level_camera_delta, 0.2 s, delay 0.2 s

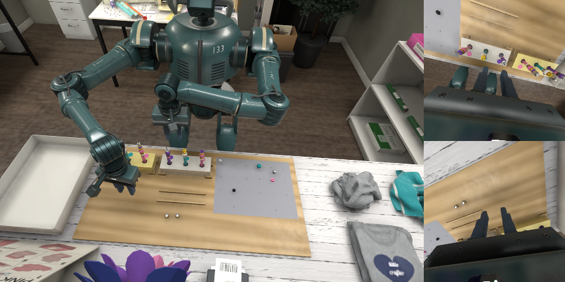R -249 693 362, 0 100 0, -98 0 21, 29. L -111 628 535, -1 100 0, -100 -1 3, 28. Base. Camera 1647, 3 77 64, 100 -3 0

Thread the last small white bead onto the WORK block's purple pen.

R545427530500492500500 L596493497501494499500 B500500500
